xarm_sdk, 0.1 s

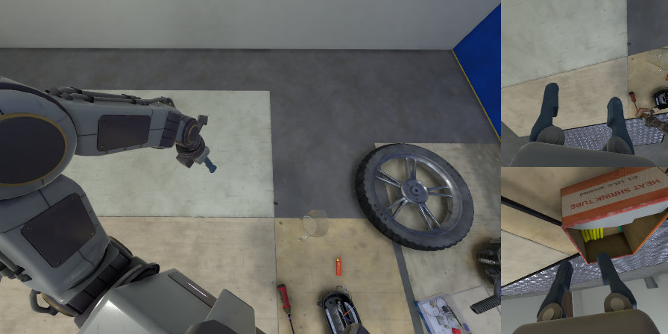R -89 -379 67, -58 -9 -81, 15 -99 0, 36. L 324 269 503, 0 0 -100, 0 -100 0, 72. Base. Camera 208 28 1027, 31 18 -93, 50 -86 0
right.set_servo_cartesian([-89.1, -378.7, 67.3, -179.8, 36.2, 8.7])
right.set_gripper_position(430)
left.set_servo_cartesian([324.1, 268.7, 503.2, 180.0, 0.0, 0.0])
left.set_gripper_position(850)
base.move(0.0, 0.0, 0.0)

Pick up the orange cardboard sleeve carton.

right.set_servo_cartesian([-88.7, -379.6, 40.3, -180.0, 36.0, 8.8])
left.set_servo_cartesian([323.9, 268.7, 503.1, 180.0, 0.0, 0.0])
